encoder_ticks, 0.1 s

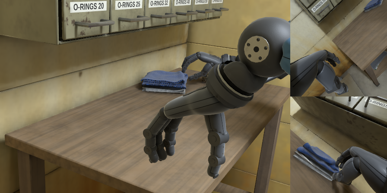R joints 95 126 -128 94 72 33 12, 276 -738 878, 65 -28 -71, 65 -28 70, 25, tips 16 26 124, 25 67 125, 6 67 125, -14 66 121. L joints 92 36 -81 92 84 -59 3, 590 96 959, 0 0 -100, -60 80 0, 70, tips 17 -3 123, 27 -90 125, 6 -90 125, -16 -90 121. Torso joints 305. Camera 791 574 1222, -24 -92 -31, -97 24 5
3128,3482,590,3120,2872,2425,2188,25,16,26,124,25,67,125,6,67,125,-14,66,121,3092,2459,1130,3097,3001,1374,2079,70,17,-3,123,27,-90,125,6,-90,125,-16,-90,121,305

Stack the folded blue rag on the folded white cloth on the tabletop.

3095,3505,616,3149,2867,2410,2195,34,16,22,124,26,72,125,6,72,125,-15,72,121,3092,2459,1130,3097,3001,1374,2079,70,17,-3,123,27,-90,125,6,-90,125,-16,-90,121,305
